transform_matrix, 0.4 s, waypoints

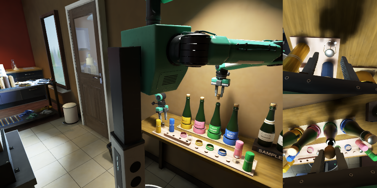R 600 -44 345, 0 1 -100, 29 -96 -1, 26. L 369 293 72, 2 -16 -99, 99 13 0, 54. Base. Camera -431 -683 700, 49 82 -30, 85 -52 -2
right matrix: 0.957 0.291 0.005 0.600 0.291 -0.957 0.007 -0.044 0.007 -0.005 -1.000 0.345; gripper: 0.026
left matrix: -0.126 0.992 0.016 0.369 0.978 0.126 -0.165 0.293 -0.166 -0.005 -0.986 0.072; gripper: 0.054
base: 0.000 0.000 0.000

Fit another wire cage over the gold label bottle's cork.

right matrix: 0.957 0.291 0.005 0.600 0.291 -0.957 0.007 -0.045 0.007 -0.005 -1.000 0.333; gripper: 0.016
left matrix: -0.134 0.991 0.017 0.368 0.977 0.135 -0.166 0.293 -0.166 -0.006 -0.986 0.055
